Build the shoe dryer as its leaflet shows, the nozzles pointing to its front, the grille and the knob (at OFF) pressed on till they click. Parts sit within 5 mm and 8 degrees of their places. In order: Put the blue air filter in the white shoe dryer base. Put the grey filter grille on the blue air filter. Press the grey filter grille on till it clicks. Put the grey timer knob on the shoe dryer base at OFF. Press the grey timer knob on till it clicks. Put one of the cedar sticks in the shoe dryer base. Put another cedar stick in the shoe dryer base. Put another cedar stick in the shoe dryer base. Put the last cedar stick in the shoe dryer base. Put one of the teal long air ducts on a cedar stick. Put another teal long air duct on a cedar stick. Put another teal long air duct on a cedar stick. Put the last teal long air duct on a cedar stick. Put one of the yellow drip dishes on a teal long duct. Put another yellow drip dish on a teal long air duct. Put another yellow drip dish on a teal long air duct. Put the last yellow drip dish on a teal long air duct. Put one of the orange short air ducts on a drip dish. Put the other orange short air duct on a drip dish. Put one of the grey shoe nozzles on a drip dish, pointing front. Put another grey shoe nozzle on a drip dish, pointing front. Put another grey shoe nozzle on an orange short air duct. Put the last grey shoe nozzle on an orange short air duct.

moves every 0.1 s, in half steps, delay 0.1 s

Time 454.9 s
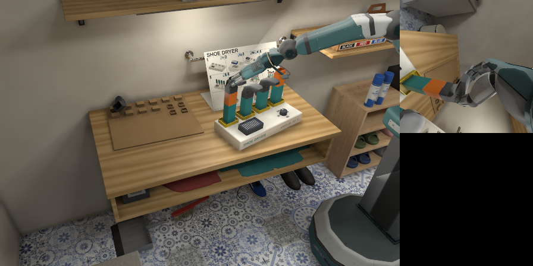C538 R541662549459572556418498443044t514517624i524576625m506577625e668595528

Rt501496500i500502500m500502500
Rt501500500
R500490500t500501500
R500472500
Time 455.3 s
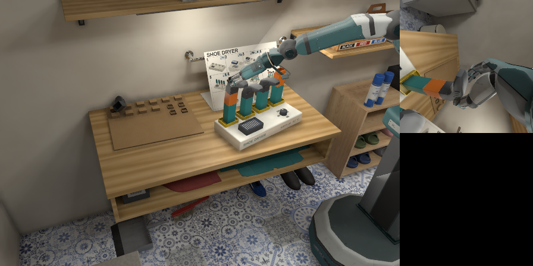C538 R541662549459572556418498443055t515512624i524581626m506582625e668595528

R503450506
R509434515498504500500
R522450535492512501500t500503500i500499500m500498500
R538494564487520504500t500508499i499496499m500496499
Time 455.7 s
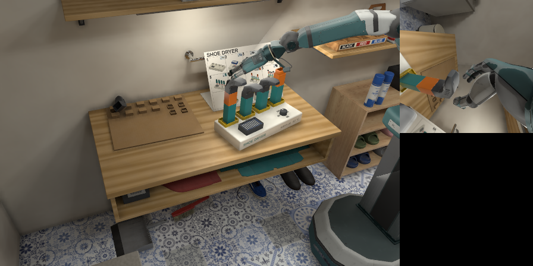C538 R542653550460572556417497444054t515512624i524581626m506581626e670592528

R550526587483528507500t500503500i500498500m500498500
R555534594481530507500t500498500i500501500m500501500
R555530594481530507500i500502500m500501500
R555530596483530507500i500501500m500501500
